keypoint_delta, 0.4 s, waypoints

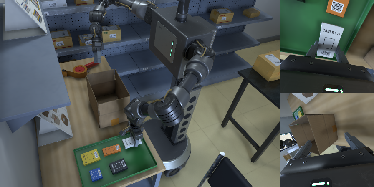R -230 883 1228, 6 81 -59, -33 57 75, 110. L 35 1086 756, 0 100 0, -40 0 92, 53. Base. Camera 1123, 4 68 73, 100 -6 0

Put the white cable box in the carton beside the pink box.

R500500501501499499501499499 L461361534504500492498500507 B500500500
